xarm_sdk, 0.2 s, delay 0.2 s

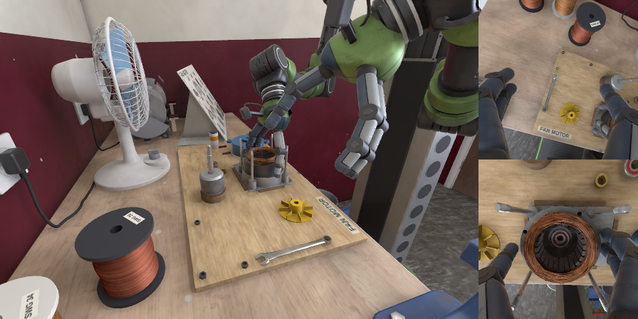R 506 88 66, 22 1 -98, 7 -100 1, 114, tips 0 -66 146, 12 65 147, -12 65 147. L 560 334 220, 57 3 -82, 20 -97 11, 118, tips 0 68 145, 12 -67 146, -12 -66 147. Base. Camera 721 562 322, -27 -86 -44, -95 32 -3
right.set_servo_cartesian([506.2, 88.1, 66.2, 179.5, -12.6, 4.3])
right.set_gripper_position(767)
right.move_thumb(0.0, -65.9, 145.8)
right.move_index(11.5, 65.1, 146.5)
right.move_middle(-11.5, 64.6, 146.6)
left.set_servo_cartesian([559.8, 333.5, 219.7, 172.7, -34.2, 15.5])
left.set_gripper_position(793)
left.move_thumb(0.0, 68.1, 145.0)
left.move_index(11.5, -66.8, 146.2)
left.move_middle(-11.5, -66.5, 146.5)
base.move(0.0, 0.0, 0.0)

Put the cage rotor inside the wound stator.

right.set_servo_cartesian([510.9, 63.2, 114.9, 180.4, -15.4, 2.3])
right.move_thumb(0.0, -65.9, 145.9)
right.move_index(11.5, 65.2, 146.4)
right.move_middle(-11.5, 64.6, 146.5)
left.set_servo_cartesian([588.5, 262.4, 207.7, 173.6, -22.9, 23.1])
left.set_gripper_position(552)
left.move_thumb(0.0, 47.5, 145.2)
left.move_index(11.5, -46.4, 146.2)
left.move_middle(-11.5, -47.8, 146.6)
base.move(0.0, -0.1, 0.0)
